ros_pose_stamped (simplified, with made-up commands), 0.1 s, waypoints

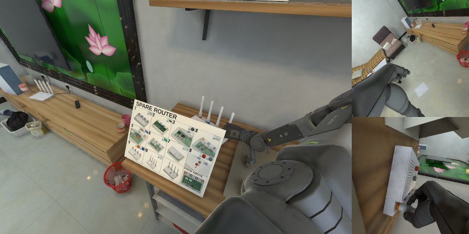R 305 -625 63, 52 -65 -56, 78 62 1, 6, tips 13 30 124, 17 57 124, 7 45 63, -10 41 57, -22 41 51. L 295 418 425, 0 0 -100, -98 -17 0, 96, tips 15 12 123, 21 -106 124, 4 -106 125, -13 -107 122, -28 -104 102. Base. Head -39 40. Camera 65 -54 639, 58 -48 -66, -63 -77 1
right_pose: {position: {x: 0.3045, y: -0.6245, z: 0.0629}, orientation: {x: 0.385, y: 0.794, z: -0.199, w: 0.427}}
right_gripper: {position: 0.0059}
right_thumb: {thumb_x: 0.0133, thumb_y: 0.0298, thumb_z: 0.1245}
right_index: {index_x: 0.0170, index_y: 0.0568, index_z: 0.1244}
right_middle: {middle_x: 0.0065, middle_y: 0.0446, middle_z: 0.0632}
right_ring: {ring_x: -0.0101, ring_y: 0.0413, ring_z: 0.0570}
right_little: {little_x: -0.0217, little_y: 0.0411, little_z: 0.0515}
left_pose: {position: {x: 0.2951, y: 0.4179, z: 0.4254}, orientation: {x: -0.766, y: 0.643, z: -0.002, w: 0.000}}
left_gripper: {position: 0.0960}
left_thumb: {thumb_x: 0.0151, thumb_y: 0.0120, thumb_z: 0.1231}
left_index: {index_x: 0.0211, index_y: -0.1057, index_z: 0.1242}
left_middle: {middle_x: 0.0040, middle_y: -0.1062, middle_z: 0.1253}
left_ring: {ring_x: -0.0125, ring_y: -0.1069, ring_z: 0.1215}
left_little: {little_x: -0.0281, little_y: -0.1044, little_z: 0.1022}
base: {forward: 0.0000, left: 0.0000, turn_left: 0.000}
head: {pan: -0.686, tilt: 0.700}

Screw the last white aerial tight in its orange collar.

right_pose: {position: {x: 0.3049, y: -0.6251, z: 0.0609}, orientation: {x: 0.477, y: 0.743, z: -0.251, w: 0.396}}
right_gripper: {position: 0.0000}
right_thumb: {thumb_x: 0.0198, thumb_y: 0.0618, thumb_z: 0.1112}
right_index: {index_x: 0.0209, index_y: 0.0301, index_z: 0.1110}
right_middle: {middle_x: 0.0065, middle_y: 0.0446, middle_z: 0.0630}
right_ring: {ring_x: -0.0105, ring_y: 0.0415, ring_z: 0.0570}
right_little: {little_x: -0.0214, little_y: 0.0414, little_z: 0.0510}
left_pose: {position: {x: 0.2953, y: 0.4169, z: 0.4257}, orientation: {x: -0.765, y: 0.644, z: -0.003, w: 0.001}}
base: {forward: -0.0001, left: 0.0001, turn_left: 0.000}
head: {pan: -0.676, tilt: 0.696}
